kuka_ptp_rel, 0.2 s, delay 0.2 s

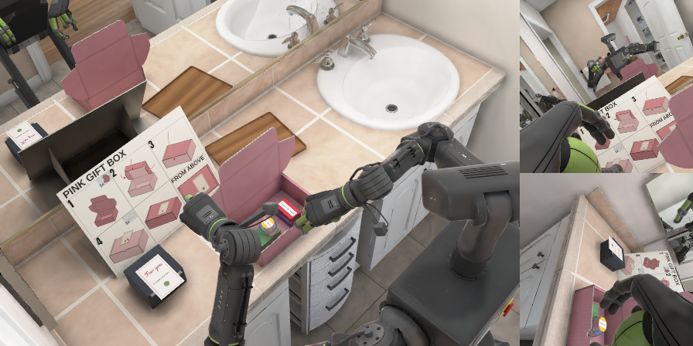R joints 69 30 -68 132 47 -81 21, 394 2 177, 35 -7 -93, 41 91 8, 44, tips 15 17 124, 23 76 125, 6 76 125, -10 41 66, -22 39 59. L joints 54 43 -16 124 42 -92 39, 522 236 341, 46 -15 -87, -88 0 -47, 33, tips 15 -23 125, 23 -71 126, 6 -71 126, -10 -40 67, -21 -39 59. Torso joints 406. Base. Camera -117 602 1356, 48 -41 -77, -70 -71 -6

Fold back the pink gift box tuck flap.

R: PTP_REL {A1 2.57, A2 3.63, A3 6.77, A4 -1.20, A5 7.36, A6 -1.87, A7 3.86}
R: GRIP(33.9)
R: SET_thumb({thumb_x 0.0, thumb_y 1.1, thumb_z 0.0})
L: PTP_REL {A1 2.99, A2 -6.09, A3 -6.29, A4 -2.98, A5 -6.76, A6 -0.69, A7 2.18}
L: GRIP(33.0)
